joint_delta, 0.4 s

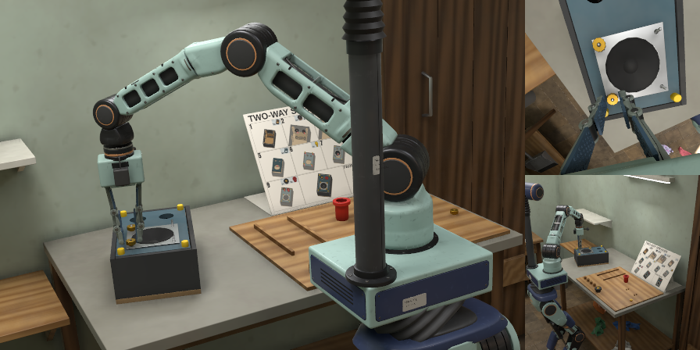R joints -46 46 -3 72 2 63 57, 470 420 146, 0 0 -100, -26 -97 0, 26. Torso joints 355. Base. Camera -1165 812 796, 87 -39 -31, -43 -90 -7

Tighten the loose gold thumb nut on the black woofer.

R574504623498405504007500 B500500500
